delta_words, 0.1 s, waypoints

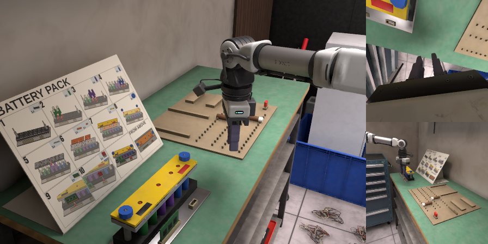R 122 438 752, 1 100 -1, -2 2 100, 24. Base. Camera 557, 0 45 89, 100 0 0

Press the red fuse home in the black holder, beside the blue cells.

R right 54 down 2 away 120 tipaway 1 cw 33 B500500500
